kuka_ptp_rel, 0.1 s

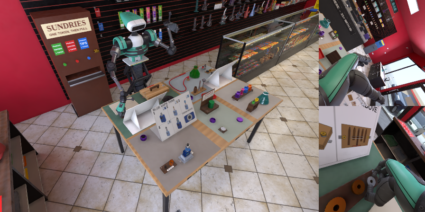R joints 56 46 -77 46 40 -49 80, 564 -528 -3, -1 0 -100, 54 -84 0, 12, tips 18 27 107, 18 65 108, 6 44 67, -10 40 59, -21 40 54. L joints 58 29 3 132 44 -88 121, 448 180 687, 56 -82 14, -83 -53 18, 96, tips 15 12 123, 21 -106 124, 4 -106 125, -13 -107 122, -28 -104 102. Torso joints 332. Base. Camera 1751 -944 1136, -62 45 -65, 60 80 -2

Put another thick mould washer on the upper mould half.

R: PTP_REL {A1 0.08, A2 0.26, A3 0.04, A4 0.53, A5 -0.06, A6 -0.31, A7 0.10}
R: GRIP(0.0)
R: SET_middle({middle_x 0.0, middle_y 1.0, middle_z -1.4})
L: PTP_REL {A1 -0.02, A2 0.01, A3 0.06, A4 0.02, A5 0.04, A6 -0.01, A7 -0.01}
